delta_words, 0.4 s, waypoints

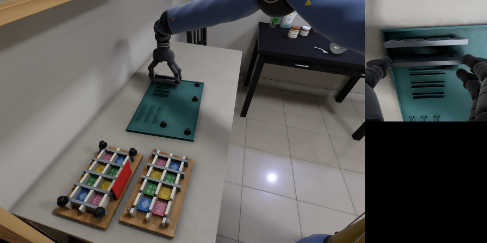R -80 580 914, 0 100 -1, 96 0 -28, 125, tips 0 -74 178, 15 75 178, -15 70 180. Base. Camera 623, 2 70 71, 100 -3 0

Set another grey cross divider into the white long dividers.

R right 2 near 2 tipaway 0 close 15t500507501i500492501m500500500 B500500500
